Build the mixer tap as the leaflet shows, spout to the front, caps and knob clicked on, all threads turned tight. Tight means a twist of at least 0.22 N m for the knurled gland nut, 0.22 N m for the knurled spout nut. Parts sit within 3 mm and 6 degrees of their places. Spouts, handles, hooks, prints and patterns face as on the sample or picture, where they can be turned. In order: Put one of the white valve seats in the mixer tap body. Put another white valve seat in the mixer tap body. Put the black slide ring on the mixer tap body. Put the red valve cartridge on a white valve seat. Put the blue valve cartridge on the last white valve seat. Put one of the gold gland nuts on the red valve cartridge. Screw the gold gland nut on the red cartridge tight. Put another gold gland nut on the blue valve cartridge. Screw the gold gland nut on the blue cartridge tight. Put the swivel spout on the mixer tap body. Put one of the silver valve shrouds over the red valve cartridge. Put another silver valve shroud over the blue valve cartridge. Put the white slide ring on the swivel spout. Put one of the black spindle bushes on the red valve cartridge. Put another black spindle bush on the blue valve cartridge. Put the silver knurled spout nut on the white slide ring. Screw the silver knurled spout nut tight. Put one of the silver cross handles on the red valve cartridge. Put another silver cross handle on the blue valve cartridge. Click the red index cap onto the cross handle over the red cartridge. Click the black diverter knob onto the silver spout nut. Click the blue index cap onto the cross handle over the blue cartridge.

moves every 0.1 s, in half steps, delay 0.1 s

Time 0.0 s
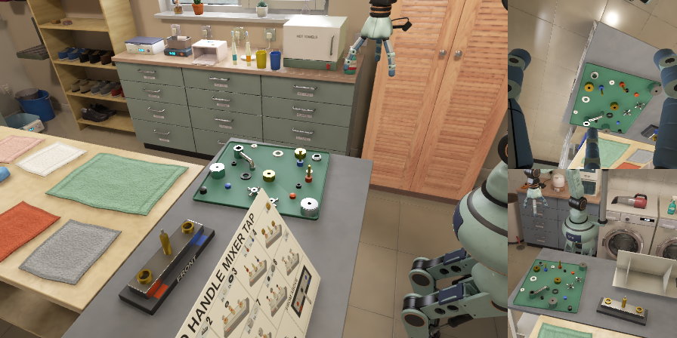C537 R593598517501600500451501413142t500418647i571541647m429541647e654537455

hold
R500502500
Re500488500
R500502500e500474500
Re500464500
Re499460501
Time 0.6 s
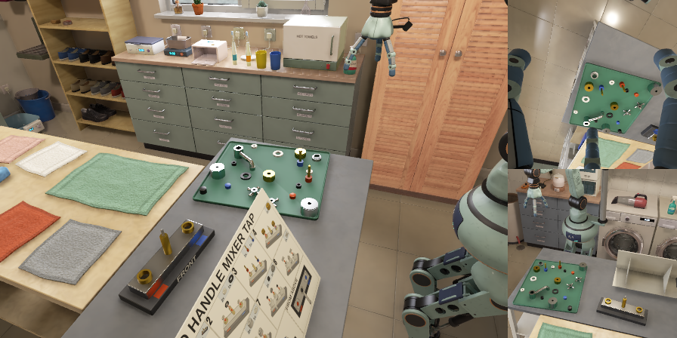C537 R594598517500600501451501413142t500418647i571541647m429541647e654532455

Re497458503
R500500500e497460503
R500500500e497468503
Re499478501
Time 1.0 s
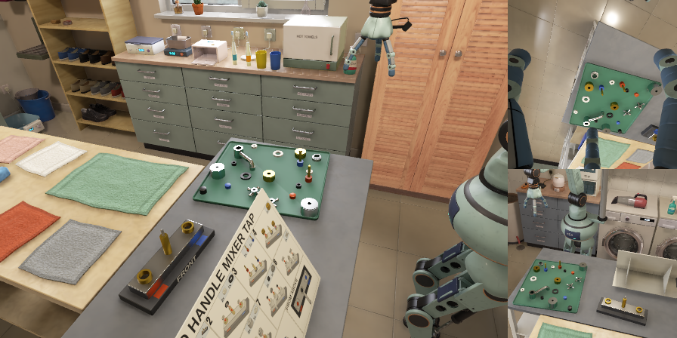C537 R593598517501600500451501413142t500418647i571541647m429541647e653524456

R501500499
hold
hold
hold
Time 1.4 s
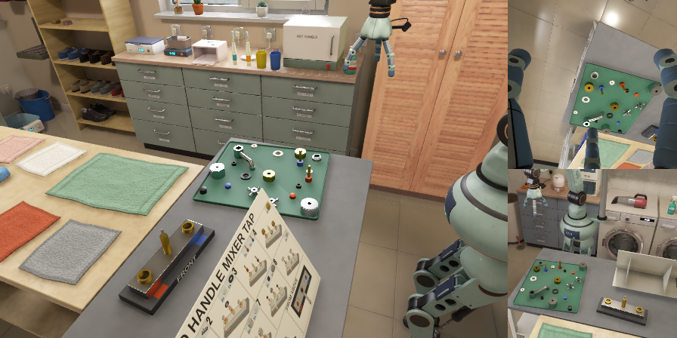C537 R593598517501600500451501413142t500418647i571541647m429541647e653523456

hold
hold
B501501500
B501505501
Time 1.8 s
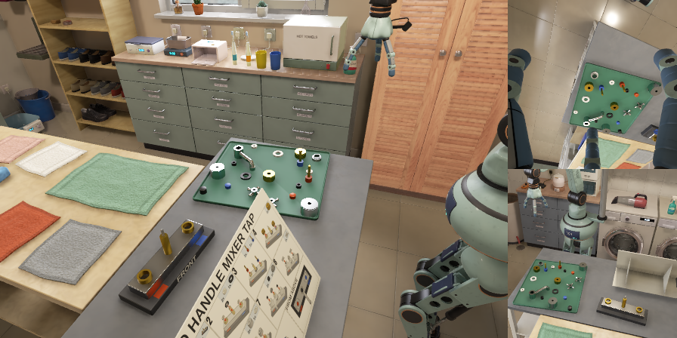C537 R593598517501600500451501413142t500418647i571541647m429541647e653523456

B502509503
B504514505
B505518506
B506522507
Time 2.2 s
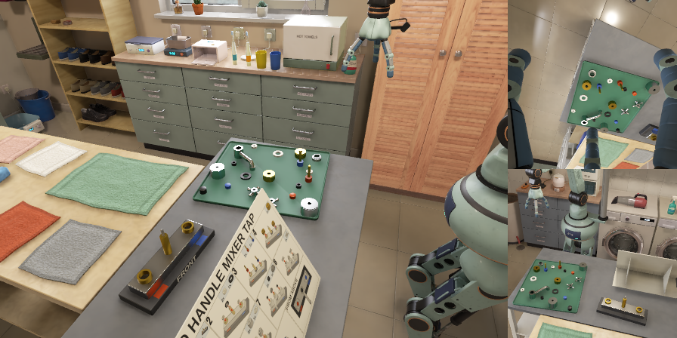C537 R591598513501600500452501412142t500418647i571541647m429541647e651523453

B507525507
B508528508
B508531510
B508533511
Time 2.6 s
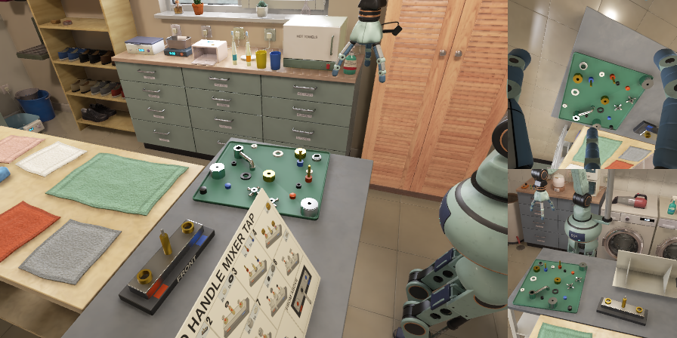C537 R579598502501600500454501411142t500418647i571541647m429541647e640523442

B509535511
B510536511
B510537511
B510538511
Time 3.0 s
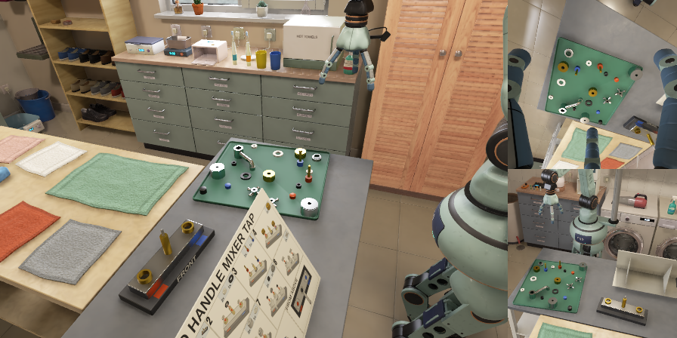C537 R568598489501600500457501410142t500418647i571541647m429541647e631523432

B510537511
B509536512
B509535511
B509534511
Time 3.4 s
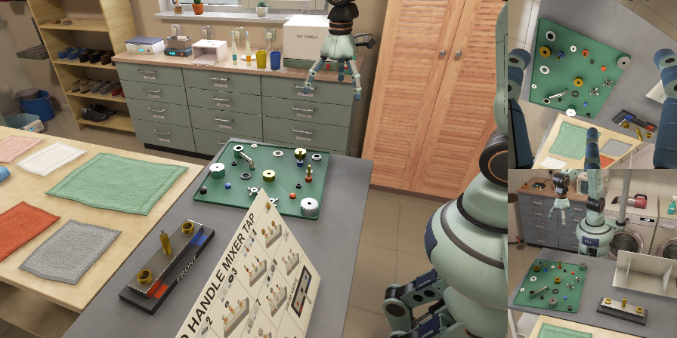C537 R554598473501600501460501408142t500418647i571541647m429541647e620523418

B508531510
B507528509
B507525507
B506522506
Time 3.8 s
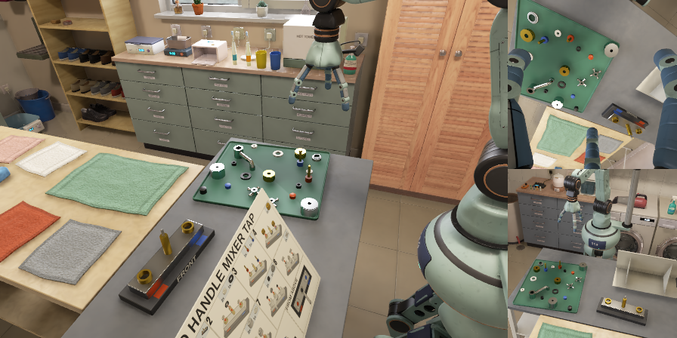C537 R543598459501600501463501407142t500418647i571541647m429541647e610523406

B505518506
B504514505
B503510503
B501506502
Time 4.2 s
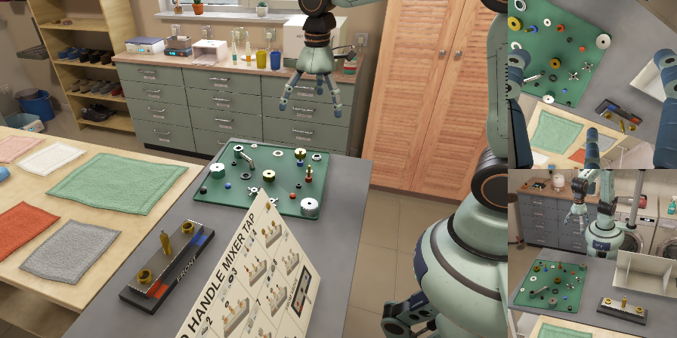C537 R537598450501600501465501406142t500418647i571541647m429541647e605523399

hold
hold
hold
hold
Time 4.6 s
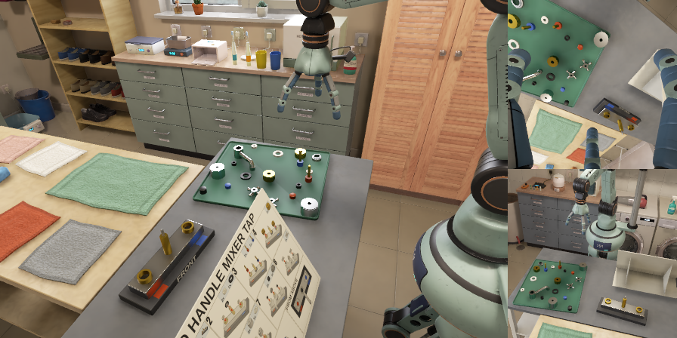C537 R536598449501600500465501406142t500418647i571541647m429541647e604523398

hold
hold
hold
hold
hold
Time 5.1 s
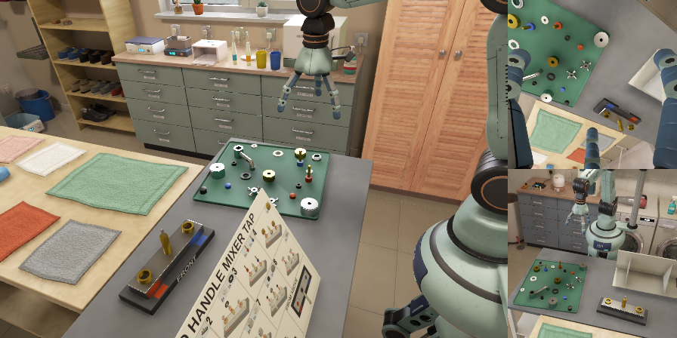C537 R536598449501600500465501406142t500418647i571541647m429541647e604523398

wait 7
R508490497500490500500
R520480493500478500500
R535464488500470500500
R545452484500466500500
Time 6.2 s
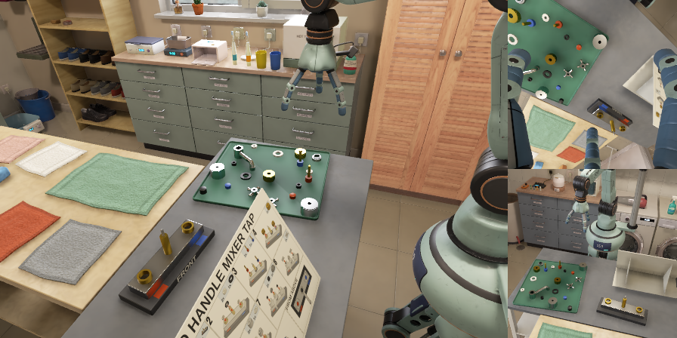C537 R539595448501600500475501403142t500418647i571541647m429541647e606522397

R546448482500464500500
R542456484500466500500
R531468490500470500500
R518480495499474499500
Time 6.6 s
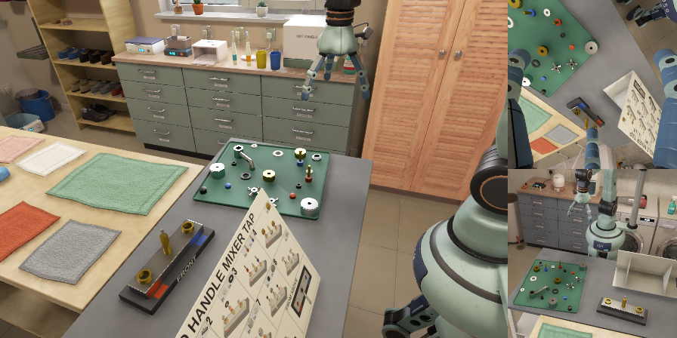C537 R548585444500600501501501400142t500418647i571541647m429541647e615520390

R508490497500484497500
hold
R500500500500500500500
hold
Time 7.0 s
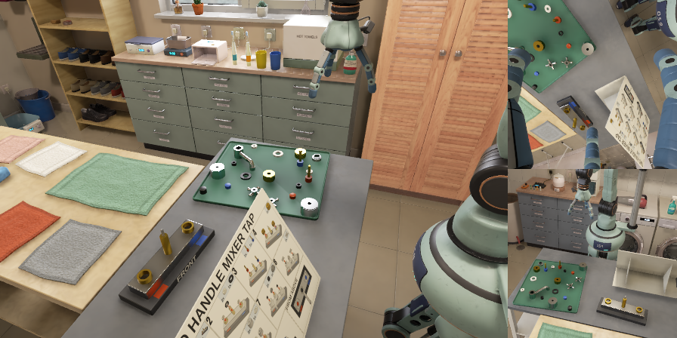C537 R550583444501600501511500401142t500418647i571541647m429541647e617520389

Rt500505500i495497500m505497500
R500498503t500512500i490494500m510494500
R500500508500504500500i490494500m510494500
R504530520500518500500t500509499i491495499m509495499
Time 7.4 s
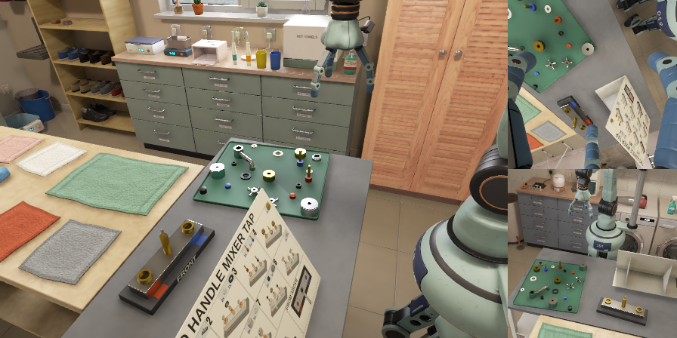C537 R550583445501600500510500400127t500428647i562535647m438535647e616520389

R507564528500534500500t500506500i491495500m509495500
R509588535500546500500t500506500i490495500m510495500
R509596538500552500500t500506500i490494500m510494500
R510600539500556500500t500507500i490494500m510494500
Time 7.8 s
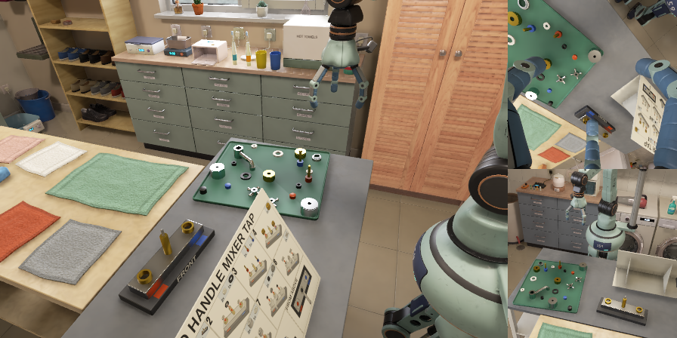C537 R551597451501600500483500401108t500435647i552530647m448530647e614520392

R509600538501560501500t500508500i491495500m509495500
R510600536501562501500t500508500i496498500m504498500
R510598536500564500500t500508500i497498500m503498500
R510598536500566500500t500508500i498499500m502499500
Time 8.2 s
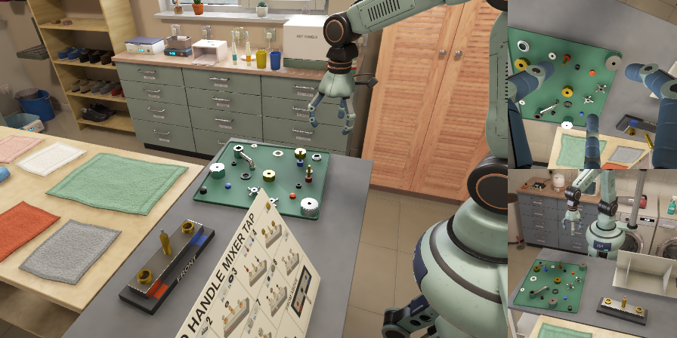C537 R554620459500600500440500420088t500445647i543525647m457525647e608522399

R509600538501566499500t500509499i483490497m517490497
R509600538501566499500t500501500i499499500m501499500
R509600535501566501500t500501500
R509598535501564501500
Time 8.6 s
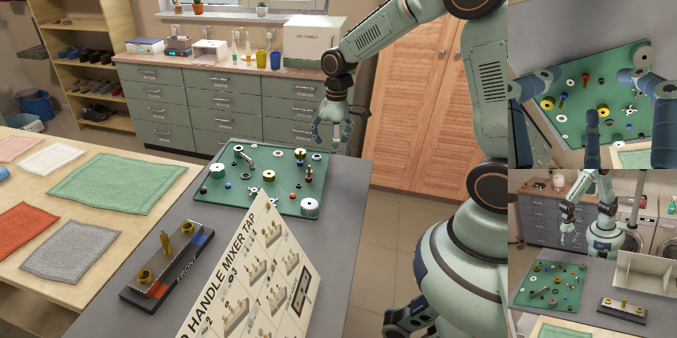C537 R556642467501600499409500459072t500452646i536521646m464521646e599527411

R509598535500562500500
R510596533500558500500
R509586529501552501500
R505566521503546500500
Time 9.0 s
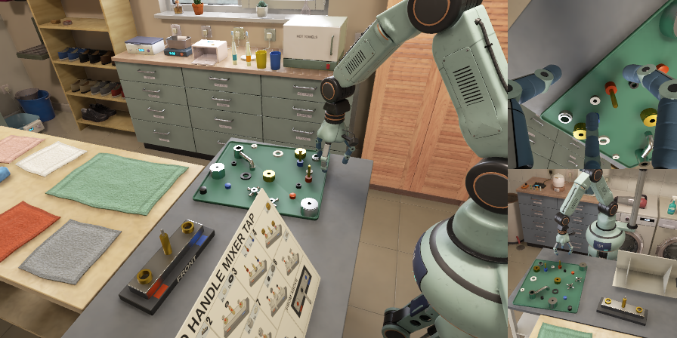C537 R558666475500600499400500508079t500452647i541524647m459524647e590539428

R504542514503540500500
R502520507501524501500
hold
R499500499500500500500
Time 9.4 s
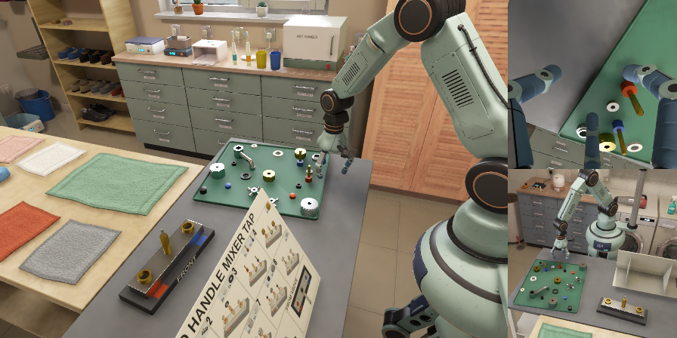C537 R558671477500600500404500527079t500452647i541524647m459524647e588542431

R499500499
R500502500
R499516499
R496530496
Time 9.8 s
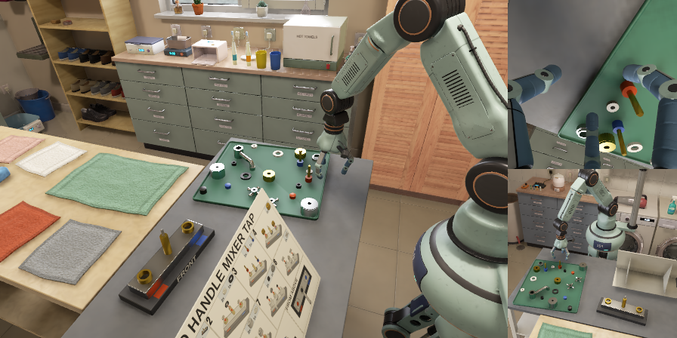C537 R558673477500600500404500527079t500452647i541524647m459524647e587543432

R496542496
R500544497
R513534495
R528518493
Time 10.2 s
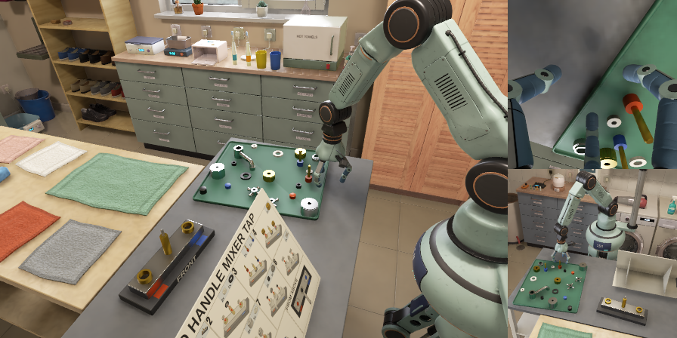C537 R558681476500600500404500527079t500452647i541524647m459524647e585546435

R541508491
R547502486
R552502485
R552502485i500496500m500496500
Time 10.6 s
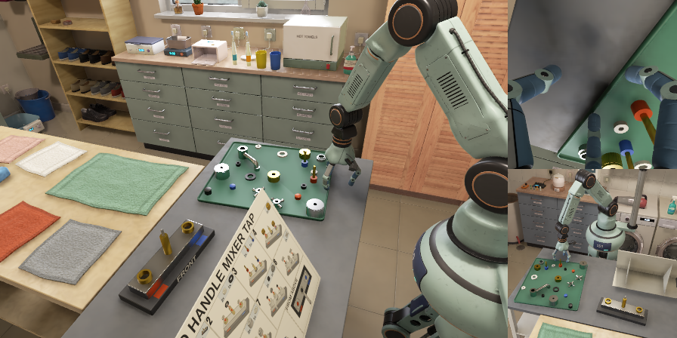C537 R566682474499600500404499527082t500452647i541527647m459527647e587545436

R550502486m499495500
R550502486i500495500
R552502488m499494500
R552502485i500495500
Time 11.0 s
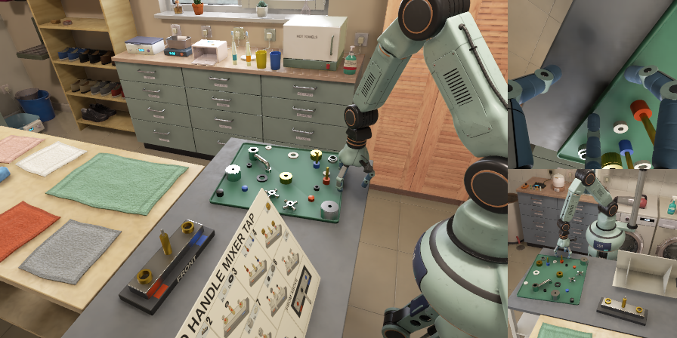C537 R578682471499600500404499527081t500452647i541525647m458526647e593542435

R552502485m500494500
R547502486i501496500
R539502490i501496500
R528502493
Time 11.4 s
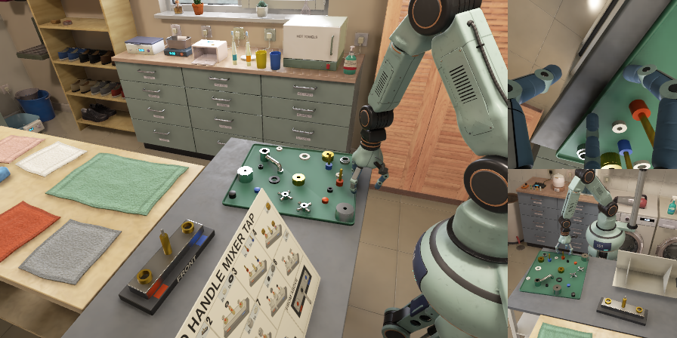C537 R587682468499600500404499527080t500452647i541524647m458524647e598540435

R515500495
R506496497
R500484500
R499474501
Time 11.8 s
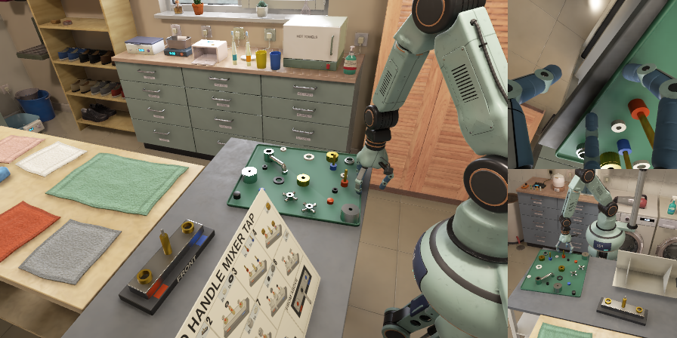C537 R589681468500600500404500527079t500452647i542522647m458522647e599539434

R500482500i500501500m501500500
R500494500i499503500m500503500
hold
hold
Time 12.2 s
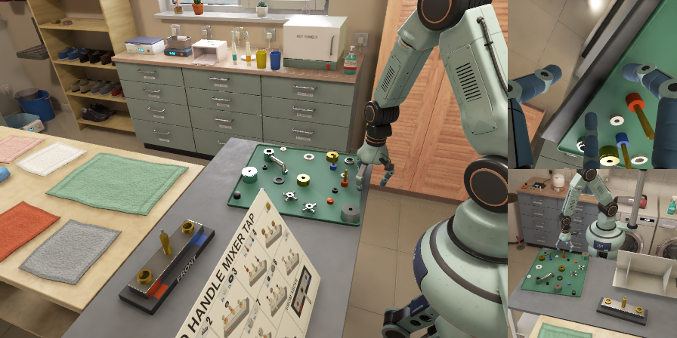C537 R589678468500600500404500527079t500452647i542523647m459522647e600537432

R500478500t500495500i504503500m496504500
R500452500
R500432500
R493426499i502501500m498501500
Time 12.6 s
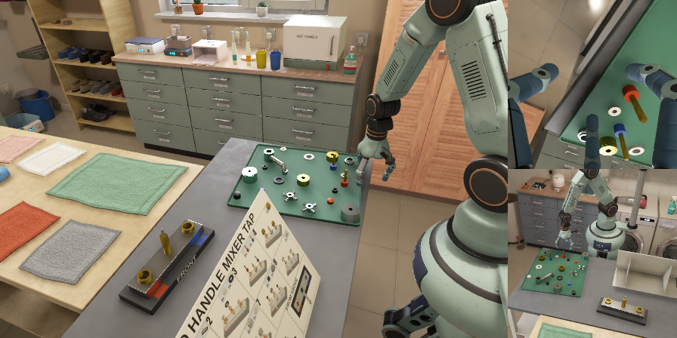C537 R589671468500600500404500527087t500448647i544526647m455526647e601534428

R467440492500492500500
R438458482499484501500
R411468473499478504500
R392470467499476504500
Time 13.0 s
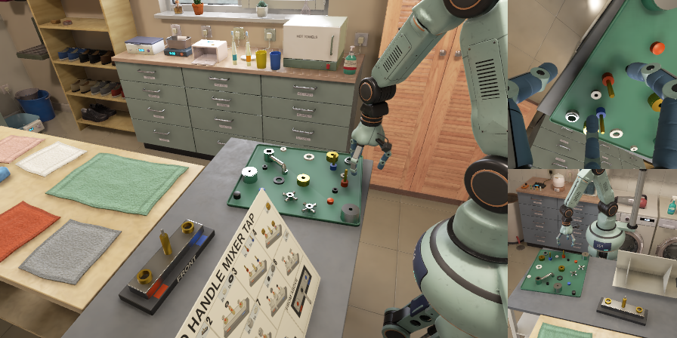C537 R579659465499600500402499519089t500447647i545526647m454526647e603529418

R385472460499472504500
R383476456500470506500
R385478455500468506500
R387478452500466506500
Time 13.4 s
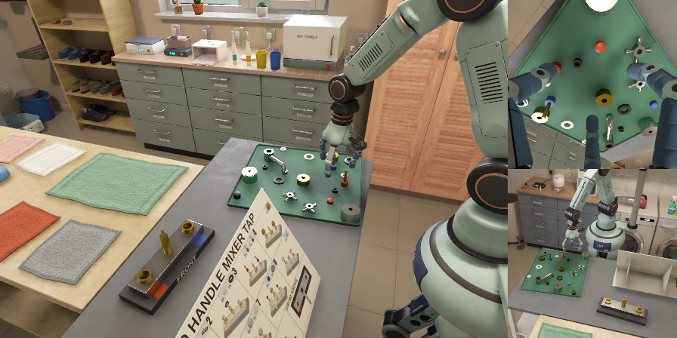C537 R551652456496600500400496495089t500447647i546526647m454526647e595529411

R387480449499464507500
R387482446499462507500
R388482442502462507500
R389482440502462507500
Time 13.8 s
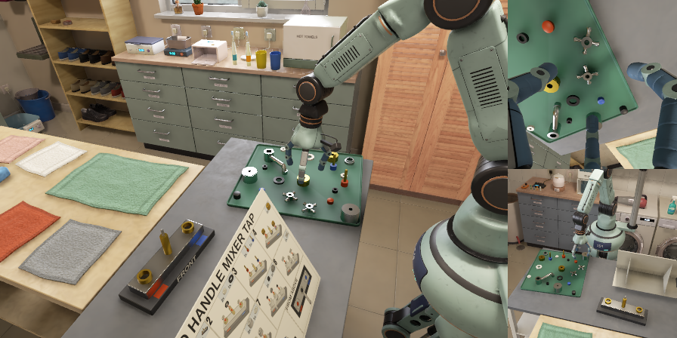C537 R526648444493600499406493467089t500447647i546526647m454526647e587531407

R394484436502460507500
R395488434503460508500
R396488433503460508500
R399488430503460508500
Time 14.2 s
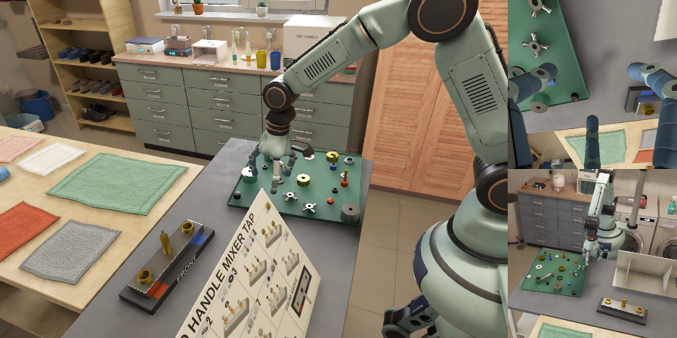C537 R506645432489599499418491444089t500447647i546526647m454526647e580534404

R399492424503458508500
R401494424503460508500
R403494420503460508500
R405496417506460508500
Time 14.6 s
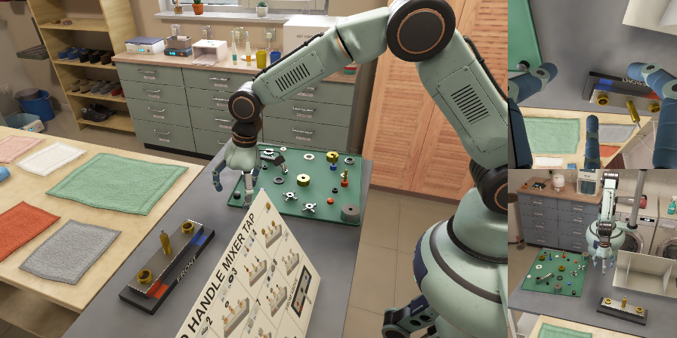C537 R481642414484599498443489419089t500447647i546526647m454526647e566543398

R410500415506460508500
R411502414506460508500
R412504412506462508500
R415508409506464508500
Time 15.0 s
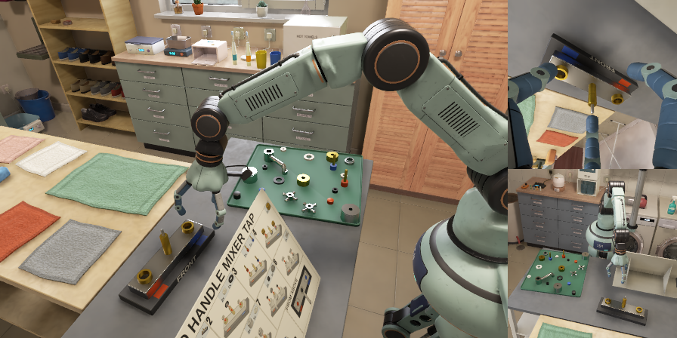C537 R460642395480598498470492405089t500447647i546526647m454526647e555553390

R418514409506466508500
R422520408506466508500
R425532407506468508500
R430542410507470507500
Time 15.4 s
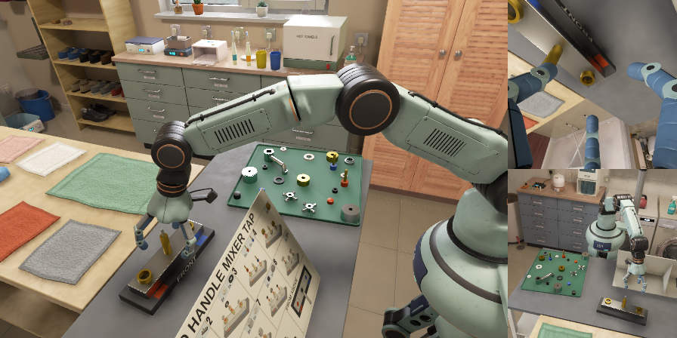C537 R442647374476597497496496400089t500447647i546526647m454526647e543572381

R442554424506472505500
R453564439505474507500
R473558465505476507500
R488546484505478507500
